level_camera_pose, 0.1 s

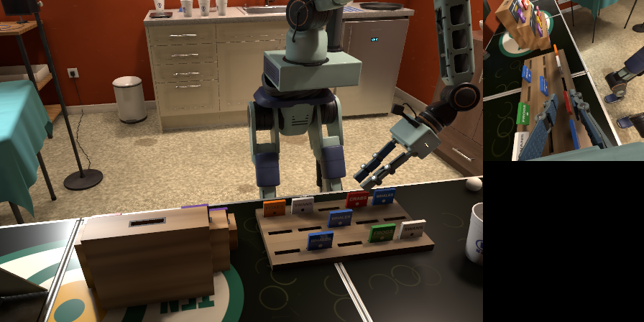R 307 490 750, -69 72 -11, -16 1 99, 30. Base. Camera 596, -1 50 87, 100 2 0
R577622438431572489484501599030 B500500500

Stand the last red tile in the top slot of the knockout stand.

R577623438432572489484501599030
